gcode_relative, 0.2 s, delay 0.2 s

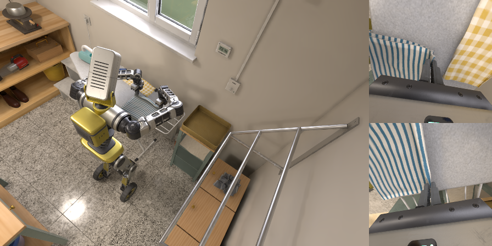R 482 -113 928, -6 0 -100, 100 -2 -6, 4. L 475 131 928, -6 0 -100, 100 6 -6, 4. Base. Camera -404 -664 2195, 56 20 -80, 54 -82 18

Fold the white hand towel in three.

T1 G91 G1 X-15.1 Y-1.9 Z28.8 A0.0 B-2.0 C0.4 S4.0
T2 G91 G1 X-14.0 Y-1.8 Z29.3 A0.0 B-1.9 C-0.8 S4.4
